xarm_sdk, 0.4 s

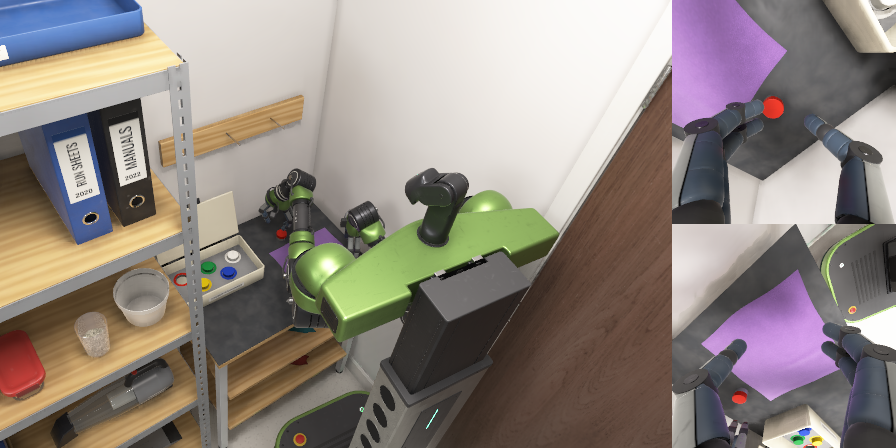R 483 -161 856, 0 0 -100, -93 37 0, 84, tips 0 -51 146, 12 50 147, -12 50 147. L 692 14 836, 2 -1 -100, 70 71 0, 45, tips 0 31 145, 12 -30 146, -12 -31 147. Camera -503 669 2295, 55 -42 -72, -48 -86 14
right.set_servo_cartesian([482.5, -160.7, 856.3, 179.9, 0.2, -111.9])
right.set_gripper_position(566)
right.move_thumb(0.0, -51.2, 145.9)
right.move_index(11.5, 49.9, 147.1)
right.move_middle(-11.5, 49.9, 147.1)
left.set_servo_cartesian([691.6, 13.8, 835.8, 179.8, 1.0, 135.6])
left.set_gripper_position(301)
left.move_thumb(0.0, 31.4, 144.9)
left.move_index(11.5, -30.1, 146.2)
left.move_middle(-11.5, -30.5, 146.7)

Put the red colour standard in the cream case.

right.set_gripper_position(569)
right.move_thumb(0.0, -51.5, 146.1)
right.move_index(11.5, 50.3, 147.1)
right.move_middle(-11.5, 50.3, 147.1)
left.set_servo_cartesian([696.5, -13.8, 796.8, 179.7, -0.1, 134.8])
left.set_gripper_position(299)
left.move_thumb(0.0, 31.6, 144.9)
left.move_index(11.5, -30.2, 146.2)
left.move_middle(-11.5, -30.6, 146.7)
